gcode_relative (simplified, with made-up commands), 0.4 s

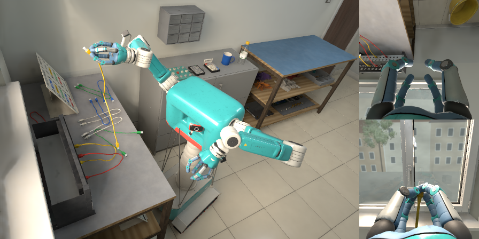R 602 -174 687, 93 -26 28, 0 -73 -68, 6, tips 0 -1 121, 7 0 123, 0 18 122, -12 0 122. L 476 298 325, 54 -20 -82, -31 85 -42, 36, tips 0 25 123, 25 0 123, 0 -25 123, -25 0 123. Base. Camera 1060 606 1164, -61 -45 -66, -68 72 14

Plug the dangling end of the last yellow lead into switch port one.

T1 G91 G1 X0.4 Y0.0 Z-0.2 A0.0 B0.0 C0.0 S0.0
T1 M100 (ring) 0.0 0.0 1.0
T2 G91 G1 X0.0 Y0.0 Z0.0 A0.0 B0.0 C0.0 S35.8
M100 (base) 1.9 0.0 0.0
